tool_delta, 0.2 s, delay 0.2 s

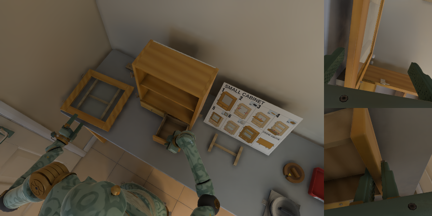R 24 1102 288, -42 89 18, -42 -2 -91, 12. L -505 1103 425, 42 13 90, 6 -99 12, 103. Base. Camera 1181, -1 91 42, 100 1 0

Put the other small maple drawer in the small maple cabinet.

R504493498501500500488 L500500500 B500500500
